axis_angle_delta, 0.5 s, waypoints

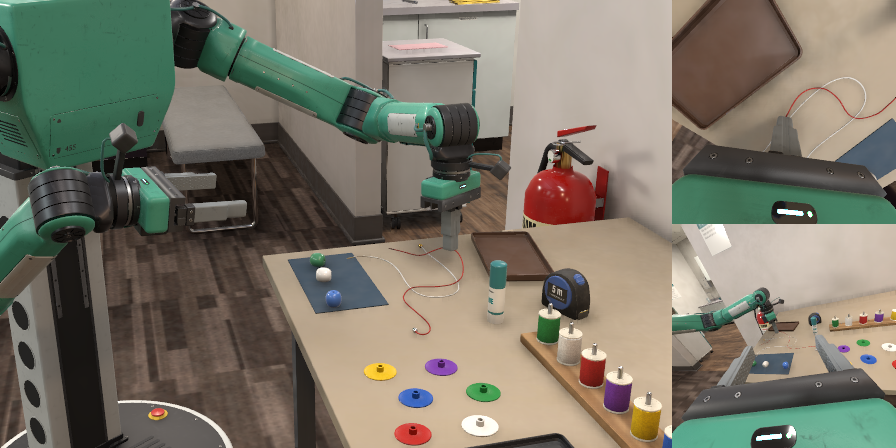R 640 -162 1110, 30 95 -12, 94 -31 -10, 90. L 698 302 913, 5 -2 -100, -4 -100 2, 0. Camera 1476 -874 1480, -62 70 -36, 75 66 -1

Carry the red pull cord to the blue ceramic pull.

right position: 2.9 3.5 -3.3; rotation: -0.97 0.00 -0.26 5.9; gripper: 7.3
left position: 1.1 -6.7 5.5; rotation: -0.34 -0.42 0.84 25.0
